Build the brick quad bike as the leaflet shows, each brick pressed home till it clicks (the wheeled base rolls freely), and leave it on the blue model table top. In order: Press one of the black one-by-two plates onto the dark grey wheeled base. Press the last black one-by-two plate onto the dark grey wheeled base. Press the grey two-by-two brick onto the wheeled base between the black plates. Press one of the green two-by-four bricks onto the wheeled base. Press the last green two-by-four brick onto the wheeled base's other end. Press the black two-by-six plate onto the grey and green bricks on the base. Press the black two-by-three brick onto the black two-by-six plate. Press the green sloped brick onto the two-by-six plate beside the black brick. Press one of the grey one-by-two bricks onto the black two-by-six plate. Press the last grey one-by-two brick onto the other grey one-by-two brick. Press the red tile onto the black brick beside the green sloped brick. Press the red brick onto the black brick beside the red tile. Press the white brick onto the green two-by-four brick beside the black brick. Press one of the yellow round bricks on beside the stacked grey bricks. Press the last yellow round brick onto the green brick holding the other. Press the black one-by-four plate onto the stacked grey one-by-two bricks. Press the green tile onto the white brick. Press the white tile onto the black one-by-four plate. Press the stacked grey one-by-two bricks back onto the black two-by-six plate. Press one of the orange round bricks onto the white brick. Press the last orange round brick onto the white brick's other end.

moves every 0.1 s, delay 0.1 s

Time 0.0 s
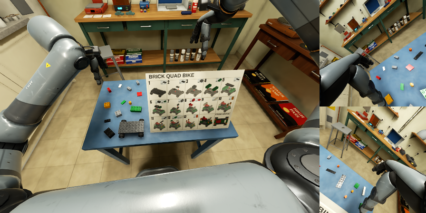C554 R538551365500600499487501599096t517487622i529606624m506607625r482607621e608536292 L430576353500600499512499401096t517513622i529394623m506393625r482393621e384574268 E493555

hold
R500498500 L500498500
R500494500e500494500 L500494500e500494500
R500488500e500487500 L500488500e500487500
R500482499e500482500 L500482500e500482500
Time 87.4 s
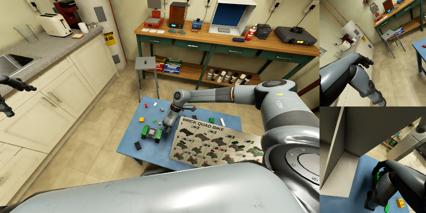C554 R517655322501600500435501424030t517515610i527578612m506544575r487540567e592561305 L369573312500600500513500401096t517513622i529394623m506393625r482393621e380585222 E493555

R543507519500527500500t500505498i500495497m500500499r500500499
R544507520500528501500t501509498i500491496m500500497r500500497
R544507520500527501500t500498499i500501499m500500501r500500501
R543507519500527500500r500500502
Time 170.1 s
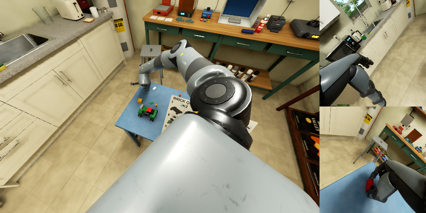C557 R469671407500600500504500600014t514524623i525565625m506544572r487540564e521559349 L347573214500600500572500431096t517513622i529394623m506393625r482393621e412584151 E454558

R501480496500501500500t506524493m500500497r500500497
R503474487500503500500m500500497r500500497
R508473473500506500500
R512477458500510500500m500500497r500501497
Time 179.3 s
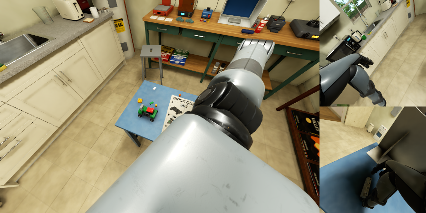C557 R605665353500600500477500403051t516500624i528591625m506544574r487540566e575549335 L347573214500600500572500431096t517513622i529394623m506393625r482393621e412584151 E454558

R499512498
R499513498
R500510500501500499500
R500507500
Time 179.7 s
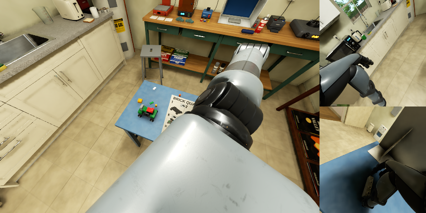C557 R605669352500600500477500403051t516500624i528591625m506544574r487540566e575553335 L347573214500600500572500431096t517513622i529394623m506393625r482393621e412584151 E454558

R499504500
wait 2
Rt500502500i500499500
Rt501504500i500497500
hold
Rt500504500i500497500
Rt500504500i500497500
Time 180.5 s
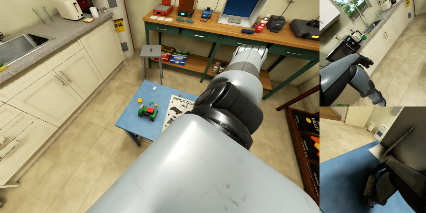C557 R604671352501600501477501403046t517504624i527588625m506544574r487540566e574554335 L347573214500600500572500431096t517513622i529394623m506393625r482393621e412584151 E454558

Rt500504500i500497500
Rt500504500i500497500
Ri500496500
Rt500503500
Rt500504500i500496500
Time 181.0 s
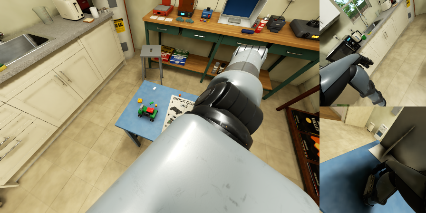C557 R604671352501600501477501403041t517508624i527585625m506544574r487540566e574554335 L347573214500600500572500431096t517513622i529394623m506393625r482393621e412584151 E454558

Rt501514499i499487499m500500498r500501498
Rt501524498i498477497m500500497r500500497
R500499500t502525497i498475496
R500493500t503527496i498473495m500500497r500500497
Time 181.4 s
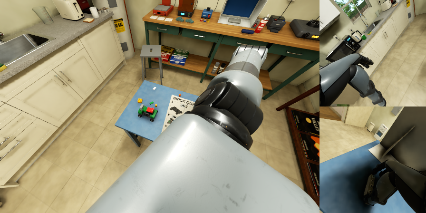C557 R604671352501600501477501403038t516510624i527584625m506544573r487541565e575554335 L347573214500600500572500431096t517513622i529394623m506393625r482393621e412584151 E454558

R500484500m500500497r500500497
R499472500500497500500m500500497
R498463500500491500500t505526496m500500497r500500497
R493457501500483500500
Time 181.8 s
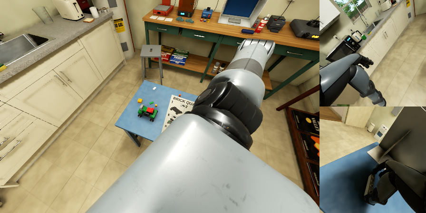C557 R604666352501600501477501403037t515511624i527583625m506544570r487540562e576547334 L347573214500600500572500431096t517513622i529394623m506393625r482393621e412584151 E454558

R487457502499476500500m500500497r500501497
R477462503499473500500
R467470505499472500500t505526496m500500497r500501498
R460482508499472500500
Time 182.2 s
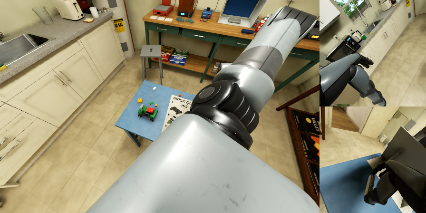C557 R599647353500600501510501401037t515511624i527583625m506544566r487541558e579528329 L347573214500600500572500431096t517513622i529394623m506393625r482393621e412584152 E454558

R456492509499472499500
R454498509499472499500t505526496m500501499r500501499
R452500509499472500500
R452500509500472500500
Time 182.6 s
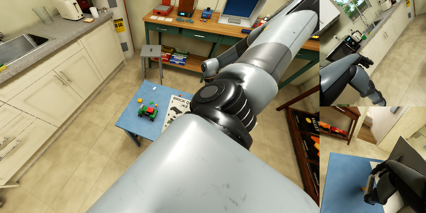C557 R583642356500600501545501411037t516511624i527583625m506544564r487542557e579524328 L347573214500600500572500431096t517513622i529394623m506393625r482393621e412584152 E454558

R453500508500473499500
R453500508500472499500
R453500508500472500500
R453500508500472500500
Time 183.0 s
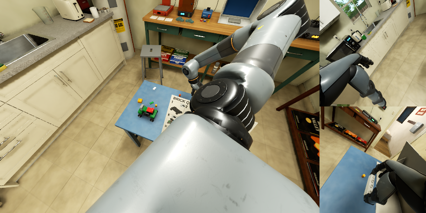C557 R560642361500600500581500441038t516511624i527583625m506545563r486542556e575527333 L347573214500600500572500431096t517513622i529394623m506393625r482393621e412584152 E454558

R453500508500473500500
R453500508500473500500
R453500508500472500500
R454500508500472499500
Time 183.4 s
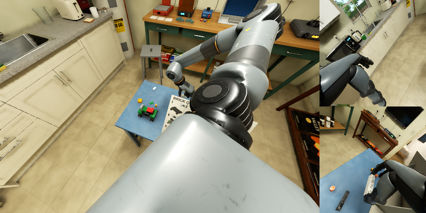C557 R540642364499600500598501479038t516511624i527583625m506545563r486542556e568532339 L347573214500600500572500431096t517513622i529394623m506393625r482393621e412584151 E454558

R453500507500473499500
R453500503500473500500
R453500498501472500500
R456499489501472500500
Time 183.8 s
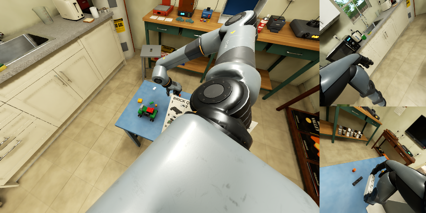C557 R520642367500600499598500520038t516511624i527583625m506545563r486542556e559537345 L347573214500600500572500431096t517513622i529394623m506393625r482393621e412584151 E454558

R460500479500472500500
R466500470500472500500
R472501463501473500500e484503505
R476502460501473500500
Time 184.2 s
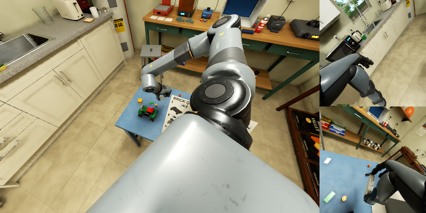C557 R503642359500600500581500559038t516511624i527583625m506545563r486542556e551540348 L347573214500600500572500431096t517513622i529394623m506393625r482393621e412584151 E454558

R478504459500473500500
R482512465499480500500e478509506
R487521473500487500500
R493525486500493501500
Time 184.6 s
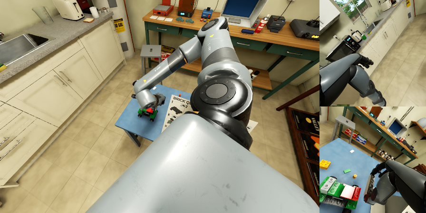C557 R494643344500600500556500583038t516511624i527583625m506545563r486542556e543543350 L347573214500600500572500431096t517513622i529394623m506393625r482393621e412584152 E454558

R498524495
R500517500
R501510500
R501506500t505526496
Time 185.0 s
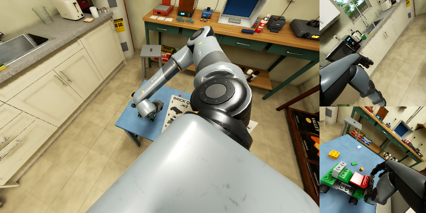C557 R491653339500600500549500587038t516511624i527583625m506545563r486542556e537549351 L347573214500600500572500431096t517513622i529394623m506393625r482393621e412584151 E454558

R500504500
hold
hold
hold
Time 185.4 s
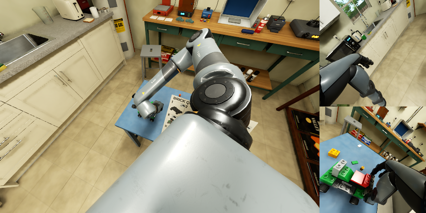C557 R491655339500600500549500587038t517510624i527583625m506545563r486542556e537550351 L347573214500600500572500431096t517513622i529394623m506393625r482393621e412584151 E454558

R500500500
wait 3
R498501500499500499500
R495502501497500499500
R496502501
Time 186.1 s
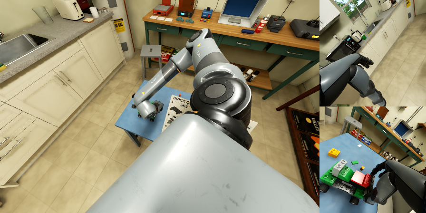C557 R491655339500600500549500587038t517510624i527583625m506545563r486542556e536551351 L347573214500600500572500431096t517513622i529394623m506393625r482393621e412584152 E454558

hold
hold
hold
R500501500
R500501500
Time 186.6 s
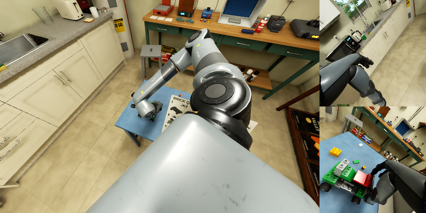C557 R490656339500600497549502587038t517510624i527583625m506545563r486542556e536551351 L347573214500600500572500431096t517513622i529394623m506393625r482393621e412584152 E454558

hold
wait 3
R500501500
R499502500
R500502500
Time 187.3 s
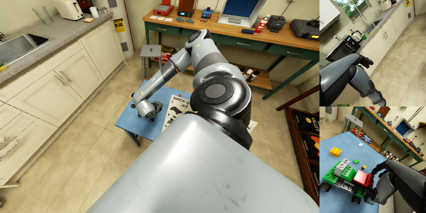C557 R490657339500600497549502587038t517510624i527583625m506545563r486542556e536551351 L347573214500600500572500431096t517513622i529394623m506393625r482393621e412584152 E454558

R500502500
R500502500
R500502500
hold
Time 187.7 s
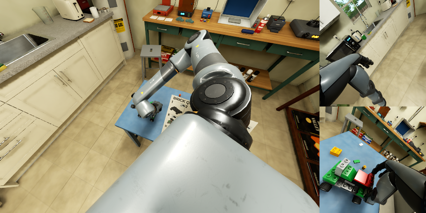C557 R490657339500600497549502587038t517510624i527583625m506545563r486542556e535552351 L347573214500600500572500431096t517513622i529394623m506393625r482393621e412584152 E454558

hold
R501504499
R501505499
R501506499
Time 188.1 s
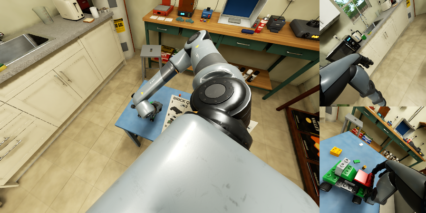C557 R490658339500600498549502587038t517510624i527583625m506545563r486542556e535552351 L347573214500600500572500431096t517513622i529394623m506393625r482393621e412584152 E454558

R500508500
hold
R501505499
hold
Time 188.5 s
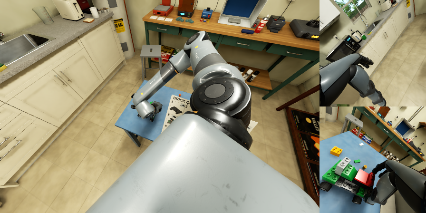C557 R489658340500600498549502587038t517510624i527583625m506545563r486542556e535553351 L347573214500600500572500431096t517513622i529394623m506393625r482393621e412584152 E454558

hold
hold
hold
R501502499t502517498i498482498
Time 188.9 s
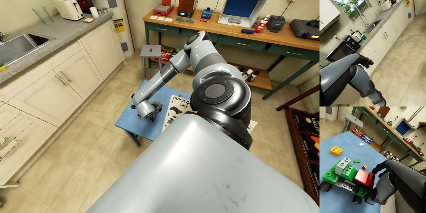C557 R490658340500600498549502587038t517510624i527583625m506545563r486542556e535552351 L347573214500600500572500431096t517513622i529394623m506393625r482393621e412584152 E454558

R501500499t501504500i500496500
Rt500499500i500501500
R500499499t500499500i500501500
R500492499t500498500i500501500
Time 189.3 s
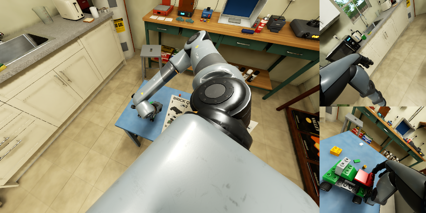C557 R490658339500600497549502587040t517509624i527585625m506545563r486542556e535552351 L347573214500600500572500431096t517513622i529394623m506393625r482393621e412584151 E454558

R500485500t500498500i500502500
R500478501t500494500i500505500m500499503r500499503
R501475500m500500506r500499505
R501479499i500502500m500500506r500499505
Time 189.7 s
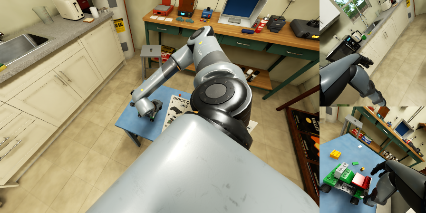C557 R490651339500600497549502587046t517505624i527589625m506545565r487542558e537549351 L347573214500600500572500431096t517513622i529394623m506393625r482393621e412584151 E454558

R500486500m500500506r500499506
R500490500m500500505r500499505
R499492500m500499505r500499504
hold
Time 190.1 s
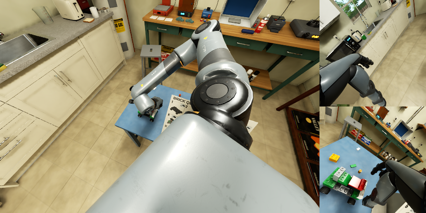C557 R490645339500600497549502587049t517502624i528590625m506544573r487540565e540544351 L347573214500600500572500431096t517513622i529394623m506393625r482393621e412584152 E454558

Rr500500501
R501500500r500500501
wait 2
Rt500498500i500503500m500500504
Rt500494500i501508500m500502520
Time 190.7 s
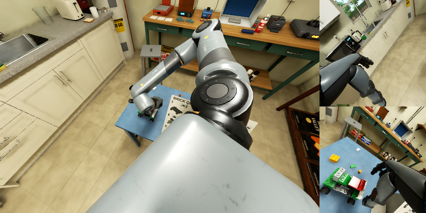C557 R490644339500600497549502587049t517502624i528590625m506544575r487540567e540544351 L347573214500600500572500431096t517513622i529394623m506393625r482393621e412584151 E454558

Rt500489499i501513499m500523541
Rt500488498i501512498m500555543
Rt500491498m500554528
Ri500504499m500541508
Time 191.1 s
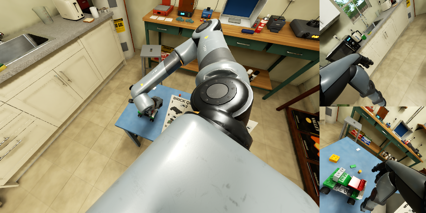C557 R490644339500600497549502587075t516492623i529603624m506565616r487540567e540544351 L347573214500600500572500431096t517513622i529394623m506393625r482393621e412584152 E454558

Rm500519500
hold
Rt501502501i500497501m500500499
R500497504500503500500t500513502i499489502m500492500
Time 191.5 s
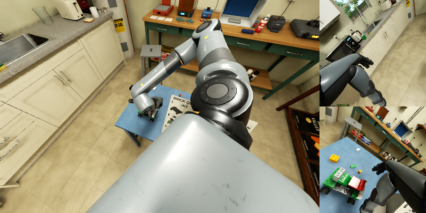C557 R490644339500600497549502587096t516487622i529607623m506607625r487540567e540544351 L347573214500600500572500431096t517513622i529394623m506393625r482393621e412584152 E454558

R501493511500506500500t500518502i498484501m500488500
R501493518500513500500i499487500m500487500
R501495522500521500500t500511500i499490500m500488500
R502498523500526500500t500511500i499489500m500488500
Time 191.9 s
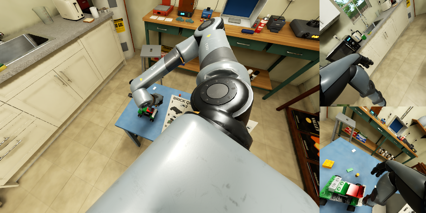C557 R490642345500600497561502579071t517505624i528590625m506593624r487540567e541542351 L347573214500600500572500431096t517513622i529394623m506393625r482393621e412584152 E454558

R502500524500528500500t500514500i499488500m500488500
R501502523501528500500t500513500i499489500m500488500
R501505522501528500500t500510500i499488500m500488500
R502511519500527500500t500507500i500495500m500489500
